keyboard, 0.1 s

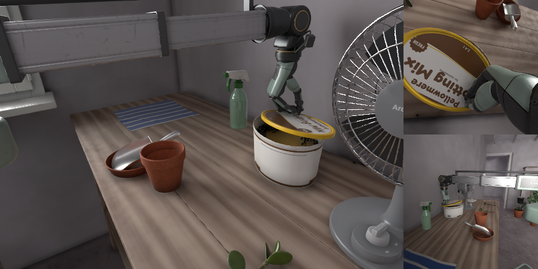R 252 253 703, 59 81 2, -81 59 -1, 0, tips 15 41 124, 21 51 125, 5 49 120, -12 51 122. Camera 390, -2 41 91, 100 6 0

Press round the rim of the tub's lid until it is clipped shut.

> d2 s18 j1
